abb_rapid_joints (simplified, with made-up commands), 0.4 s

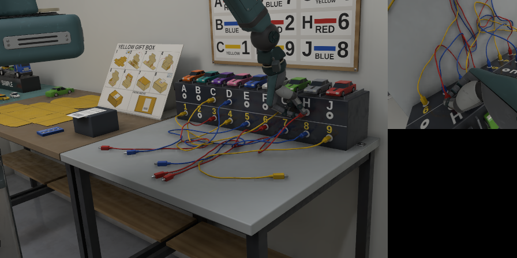R joints -2 72 71 16 -128, 722 -10 98, 64 -45 -63, -28 62 -73, 0, tips 16 37 124, 16 57 126, 7 44 66. Torso joints 809. Base. Camera -28 -909 407, 41 87 -28, 89 -44 -7
MoveAbsJ [-2.3,72.4,71.4,16.5,-127.7], v10, fine, tool0;
g_MoveTo 0.0;
Set_thumb [16.3,36.8,124.4];
Set_index [16.0,56.8,125.8];
Set_middle [6.8,44.0,66.3];
Set_torso [809.0];
Set_base [0.0,0.0,0.0];

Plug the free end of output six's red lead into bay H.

MoveAbsJ [-2.3,75.5,61.7,28.2,-129.3], v150, fine, tool0;
Set_thumb [19.0,71.8,106.6];
Set_index [22.8,22.3,107.0];
Set_middle [6.8,45.1,63.7];
